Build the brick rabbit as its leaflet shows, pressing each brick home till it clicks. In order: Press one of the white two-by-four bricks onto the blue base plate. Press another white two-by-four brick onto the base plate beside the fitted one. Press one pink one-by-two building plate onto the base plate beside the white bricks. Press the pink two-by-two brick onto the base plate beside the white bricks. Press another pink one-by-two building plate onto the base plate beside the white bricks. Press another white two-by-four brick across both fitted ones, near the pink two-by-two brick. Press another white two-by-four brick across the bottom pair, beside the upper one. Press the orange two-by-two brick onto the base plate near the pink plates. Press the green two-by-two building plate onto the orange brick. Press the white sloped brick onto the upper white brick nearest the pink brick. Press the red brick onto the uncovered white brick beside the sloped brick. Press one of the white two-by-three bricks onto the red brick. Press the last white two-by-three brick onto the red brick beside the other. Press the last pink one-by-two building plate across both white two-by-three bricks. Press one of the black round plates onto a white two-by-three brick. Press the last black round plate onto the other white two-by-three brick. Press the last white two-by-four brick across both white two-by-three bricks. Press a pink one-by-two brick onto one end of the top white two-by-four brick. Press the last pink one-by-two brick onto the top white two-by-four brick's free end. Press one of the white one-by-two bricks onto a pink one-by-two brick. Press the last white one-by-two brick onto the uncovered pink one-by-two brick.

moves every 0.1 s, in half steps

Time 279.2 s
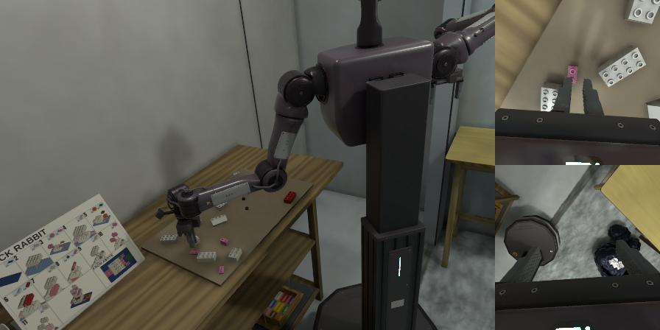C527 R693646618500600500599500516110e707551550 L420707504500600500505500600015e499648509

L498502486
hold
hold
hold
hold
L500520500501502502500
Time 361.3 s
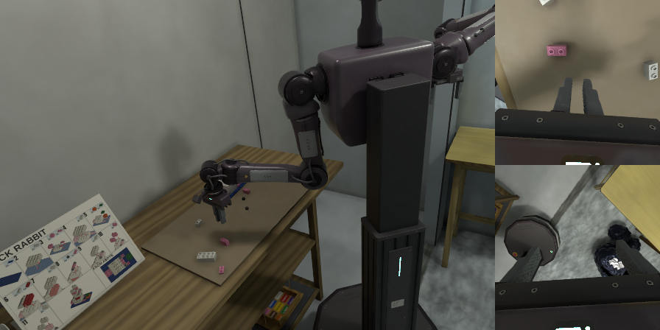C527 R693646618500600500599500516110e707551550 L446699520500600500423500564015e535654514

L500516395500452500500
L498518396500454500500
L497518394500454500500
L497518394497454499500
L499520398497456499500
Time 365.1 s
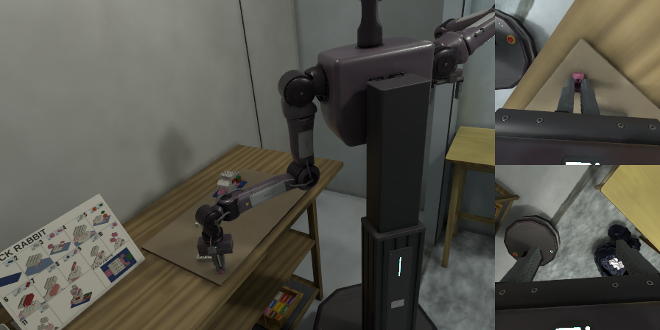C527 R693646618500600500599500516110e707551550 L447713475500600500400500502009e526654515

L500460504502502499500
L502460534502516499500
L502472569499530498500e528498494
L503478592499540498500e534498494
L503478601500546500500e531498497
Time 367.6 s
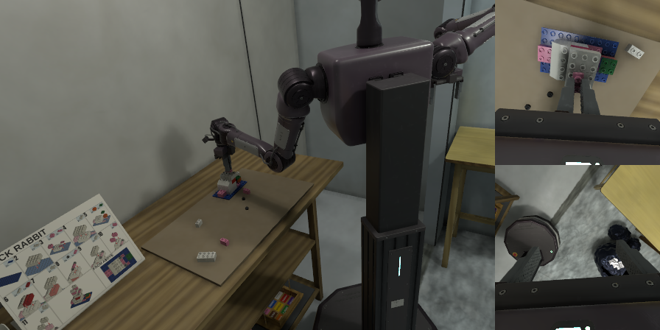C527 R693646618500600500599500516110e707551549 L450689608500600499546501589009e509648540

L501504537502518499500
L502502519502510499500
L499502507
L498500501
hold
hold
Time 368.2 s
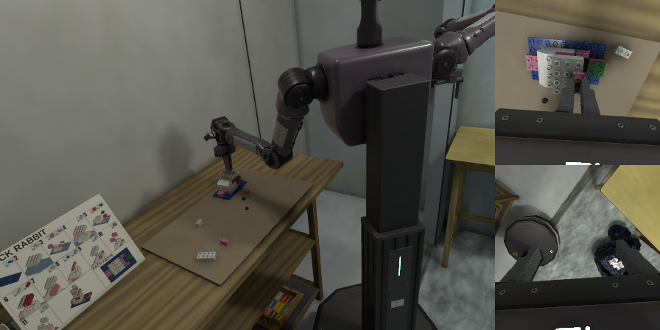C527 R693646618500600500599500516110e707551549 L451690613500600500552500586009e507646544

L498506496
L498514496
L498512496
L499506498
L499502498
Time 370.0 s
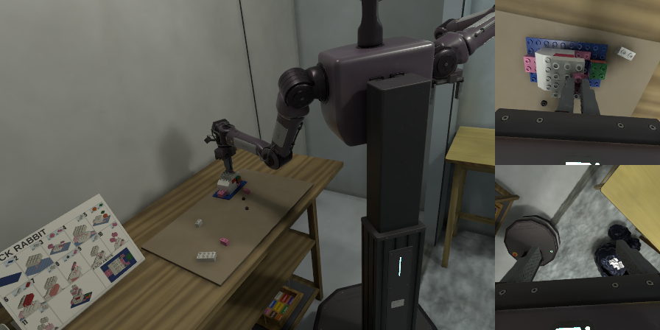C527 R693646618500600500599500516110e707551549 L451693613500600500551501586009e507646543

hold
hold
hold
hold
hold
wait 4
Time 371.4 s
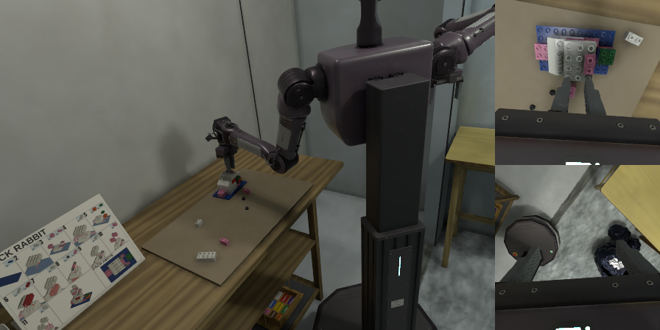C527 R693646618500600500599500516110e707551549 L454688604500600500554500584020e512649539

L536536419500508500500
L532552423500506500500
L529562431500506500500
L523556444500506500500
L517546455
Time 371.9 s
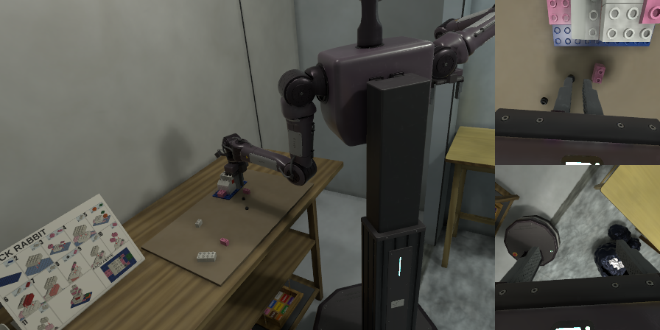C527 R693646618500600500599500516110e707551549 L462701587499600500559500581015e525654523

L512534468499502498500
L508524479
L504514485500502500500
L502508490
L500504496
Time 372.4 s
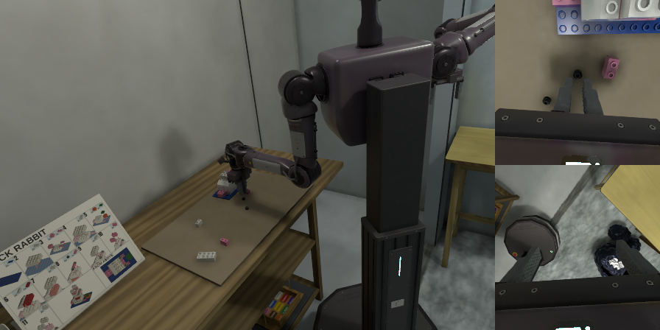C527 R693646618500600500599500516110e707551549 L465707581500600500560500580015e528654518

hold
hold
hold
L497518499
L497534499
L497530497
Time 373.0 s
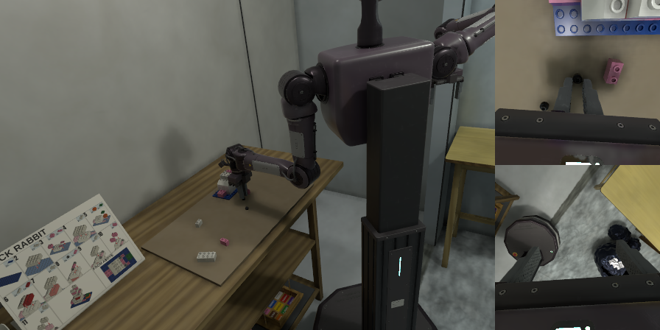C527 R693646618500600500599500516110e707551549 L465711582500600500560500580015e527654518

L497516499
hold
hold
L499500498500500500485
hold
hold
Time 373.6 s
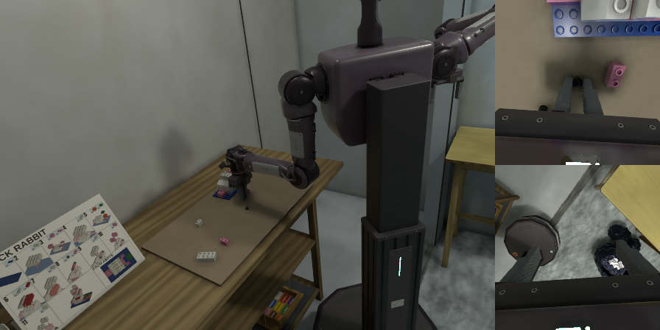C527 R693646618500600500599500516110e707551549 L465713582500600500560500580015e527654517

hold
hold
hold
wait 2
L498478496
L498456501
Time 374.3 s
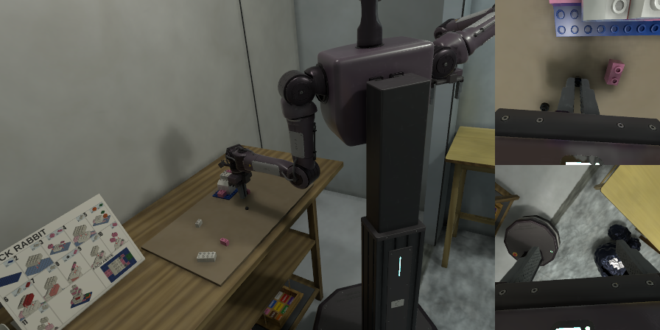C527 R693646618500600500599500516110e707551549 L465710582500600500560500580008e527654517

L495444518500498500500
L488442538500496500500
L482440554500494500500
L479438562500492500500
L479438566500492500500
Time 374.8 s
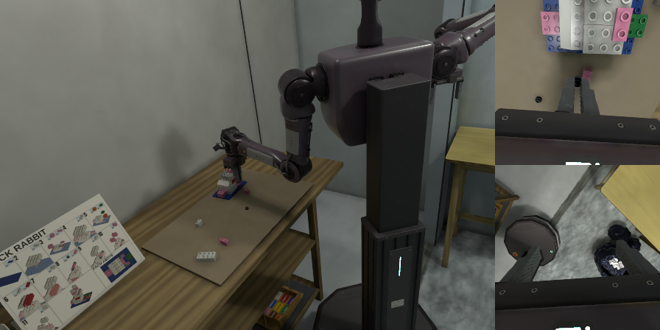C527 R693646618500600500599500516110e707551549 L461694595500600500556501583008e522653528

L479444566502494499500
L482466558502494499500
L484486548500494500500
L489498531500496500500
L493500518
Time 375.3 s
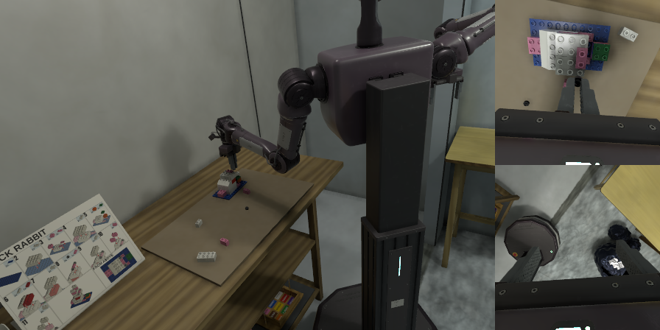C527 R693646618500600500599500516110e707551549 L457688608500600499552500586008e513649539

hold
hold
hold
L499510498
L499518498
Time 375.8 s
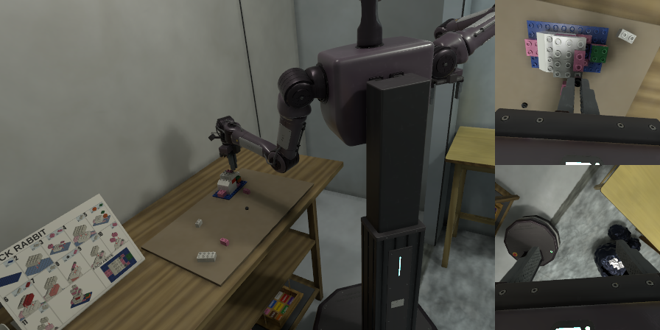C527 R693646618500600500599500516110e707551549 L457689609500600500552500586008e512649540

L497516497
L495512498
L496508500
L497504499
L499502498
hold
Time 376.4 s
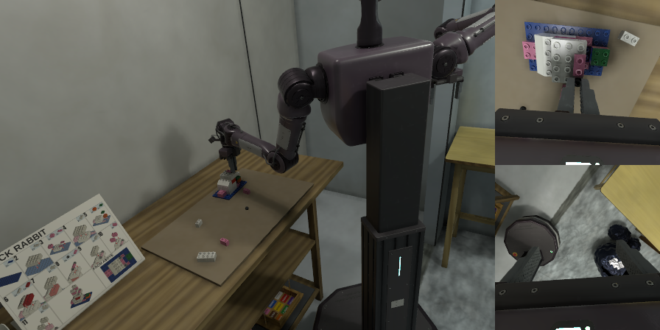C527 R693646618500600500599500516110e707551549 L456692609500600500552500586008e512649539

hold
L499508498
L499512498
L499510498
hold
hold
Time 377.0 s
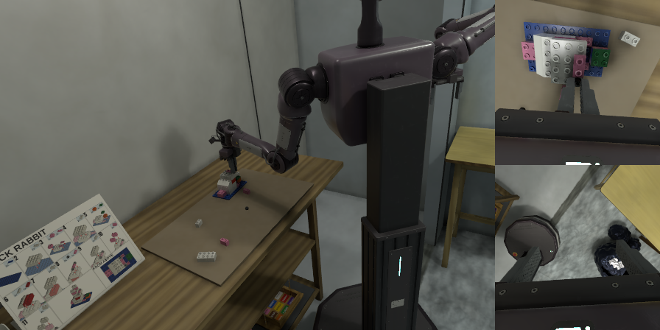C527 R693646618500600500599500516110e707551549 L456693609500600500552500586008e512649539

L499504498500498500510
L499500498500498500508
hold
hold
hold
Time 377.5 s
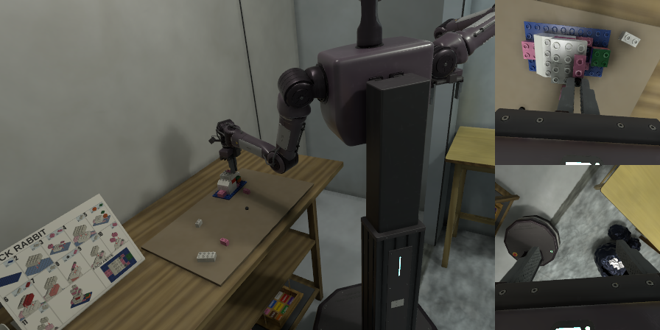C527 R693646618500600500599500516110e707551549 L456693609500600500551500586014e512649539

hold
hold
hold
L499476498
L500460491
L506472464502498499500
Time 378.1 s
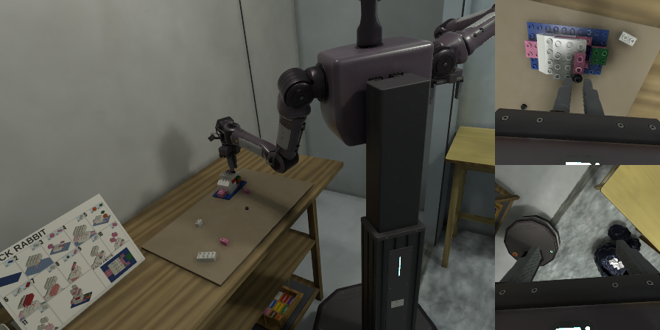C527 R693646618500600500599500516110e707551549 L456689609499600500551500586016e512649540

L515498434500494500500
L518520416500492500500
L519532409499492498500
L519538409499490498500
L519540409500490500500
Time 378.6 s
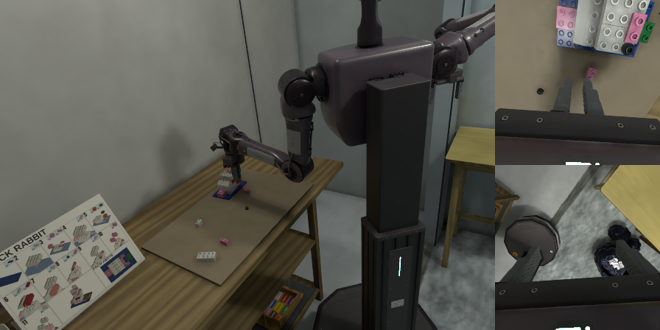C527 R693646618500600500599500516110e707551549 L461694587500600500545500590016e525653526

L519542409500492500500
L519542413500492500500
L514538428500492500500
L510534443
L507526462500496500500
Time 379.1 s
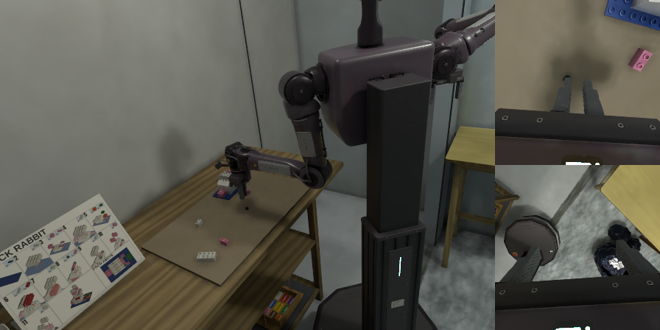C527 R693646618500600500599500516110e707551549 L466704567500600501538500592016e538653513

L504520474
L502514484
L501508488
L499504494
hold
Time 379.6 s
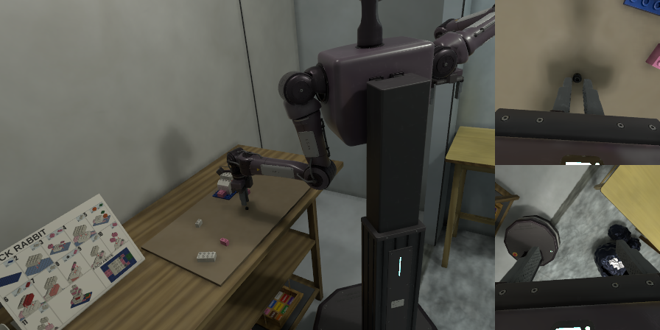C527 R693646618500600500599500516110e707551550 L467708563500600500537500593016e540653511

hold
hold
hold
L499518498
L499534498
L498530496
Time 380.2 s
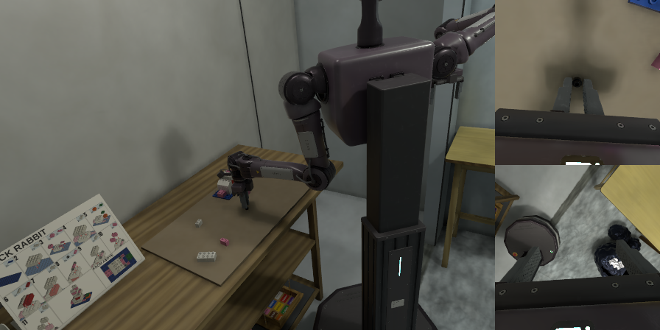C527 R693646618500600500599500516110e707551549 L467712563500600500537500593016e539653510

L498516496
hold
hold
L500500500499500498484
hold
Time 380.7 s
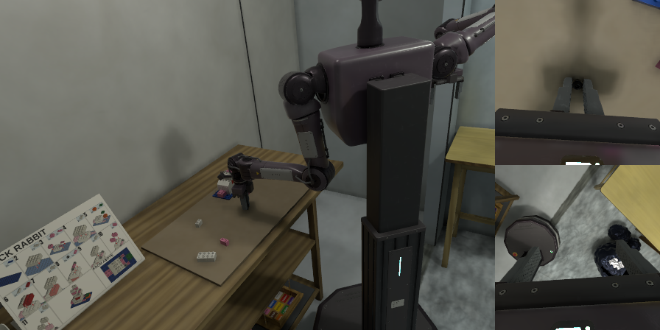C527 R693646618500600500599500516110e707551549 L467714563500600500537500593016e539653509

hold
hold
hold
hold
hold
hold
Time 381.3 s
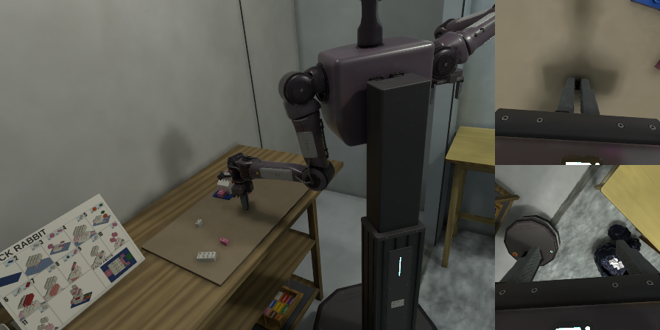C527 R693646618500600500599500516110e707551549 L467713563500600500537500593008e539653510

L498480496
L496458502
L488450527500502500500
L475454552500504500500
L466452572500506500500
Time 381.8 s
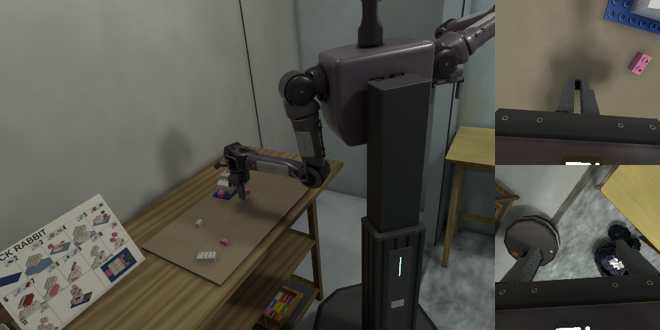C527 R693646618500600500599500516110e707551550 L464702571500600500539500592008e536654515

L464450581500508500500e437502551
L462448582500508500500e435496555
L462448582500506500500
L463452584503506501500
L463460586503508501500
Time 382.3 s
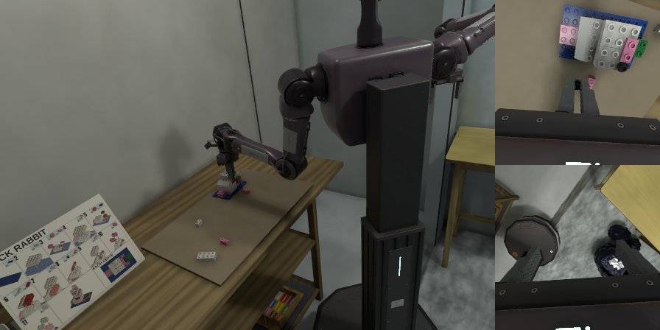C527 R693646618500600500599500516110e707551549 L454689594500600500545500589008e519652531

L461474589500508500500
L459486590500508500500
L465498574502506499500
L474504555503504501500
L484506533503504501500
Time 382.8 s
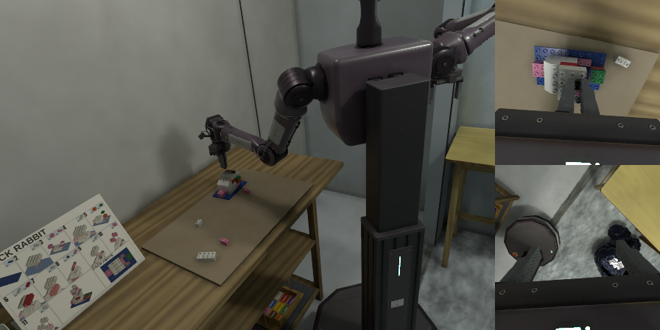C527 R692646618500600500599500516110e707551549 L445687615500600500550500586008e503643546

L492502517
L498500505
hold
hold
L499510498
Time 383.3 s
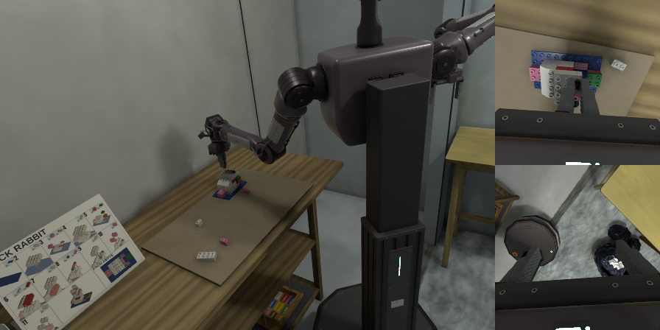C527 R693646618500600500599500516110e707551549 L444688616500600500551500586008e502642548

L499520498
L503518497
L505510496
L503506497
L501504497
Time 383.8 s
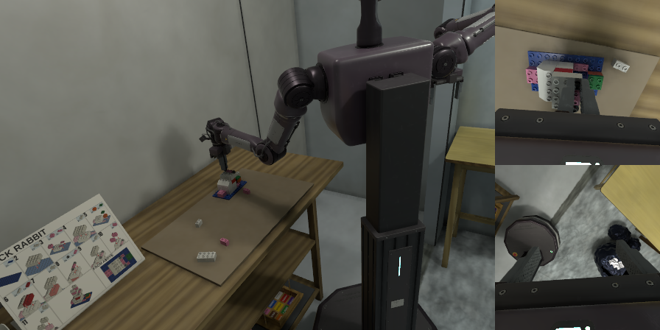C527 R693646618500600500599500516110e707551549 L445692616500600500551500586008e502643547

hold
L499502498
hold
hold
L499506498
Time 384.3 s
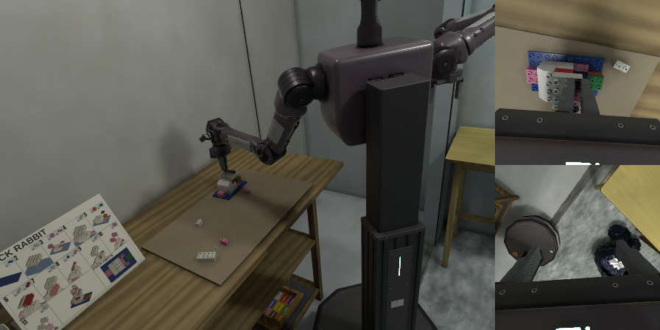C527 R693646618500600500599500516110e707551549 L445692616500600500551500586008e502642547

L499512498
hold
hold
hold
L499504498500500500510
L499500498500500500508
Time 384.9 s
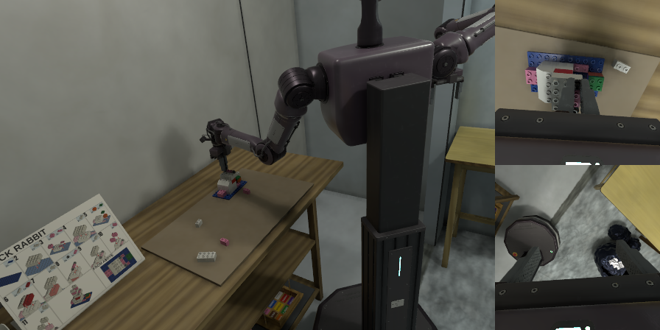C527 R693646618500600500599500516110e707551549 L445693616500600500551500586008e502642547

L499498498
hold
hold
hold
hold
hold
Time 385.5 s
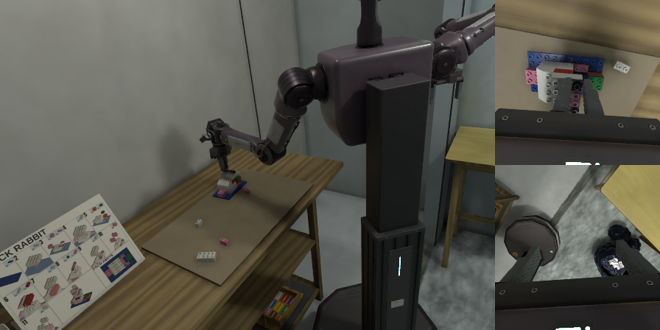C527 R693646618500600500599500516110e707551549 L445692616500600500551500586016e502643547

L499478498
L499460492500498500500
L497470462500484500500
L494492426500468500540
L491502404500458500540
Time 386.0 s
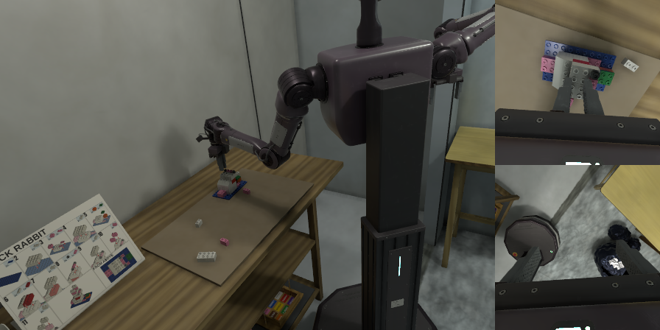C527 R693646618500600500599500516110e707551549 L444687609500600500540500592016e505645543

L488506394499454498540
L488512392499452498540
L486514393500452500533
L486516395500452500500e523518444
L488516394500452500500e523514448
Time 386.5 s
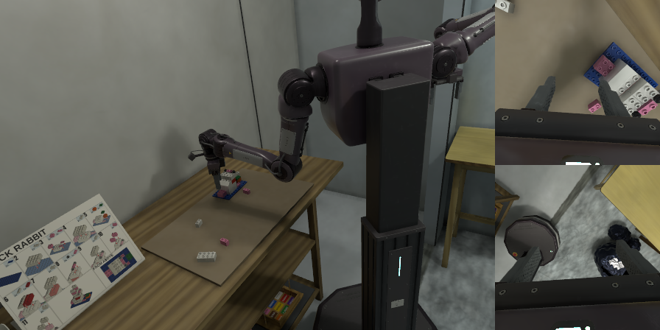C527 R693646618500600500599500516110e707551549 L441691577500600501491499600063e514652529

L488516392498452501500
L488516394497454499500
L488518394499454498500
L488518394500452500500
L486516395498452501500
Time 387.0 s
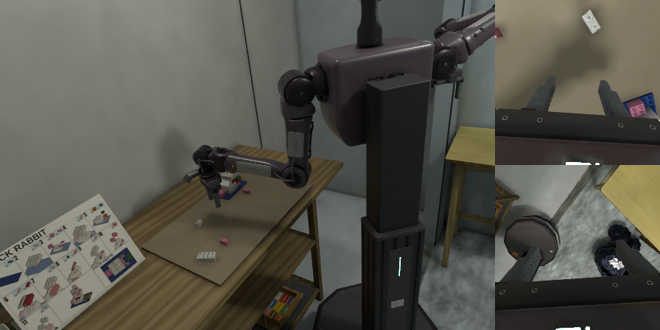C527 R693646618500600500599500516110e707551549 L438695550500600500452500588063e521654519

L488518394500452500500
L488518394500452500500
L488518394500454500500
L486518395498454501500
L489520396498452501500
